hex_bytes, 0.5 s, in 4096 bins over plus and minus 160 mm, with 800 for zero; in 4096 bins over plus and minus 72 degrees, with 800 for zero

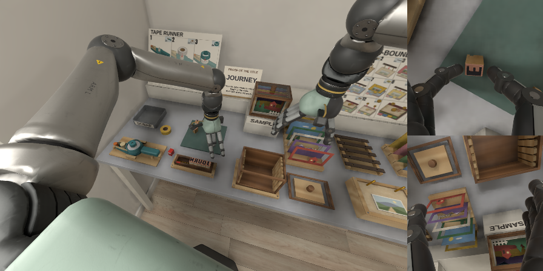R 297 358 329, 0 100 0, -91 0 41, 126, tips 0 -75 145, 23 74 147, 0 74 147, -23 74 147. L 31 573 481, 0 100 -3, -29 3 96, 30, tips 0 25 145, 23 -98 133, 0 -23 147, -23 -103 129. Base. Camera 616, 0 75 67, 100 0 0

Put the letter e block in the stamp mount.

8008008008008008000008008008008008008008008008008008008008047FB838800800800F318007B57F68008008008008727FB800800800800800800
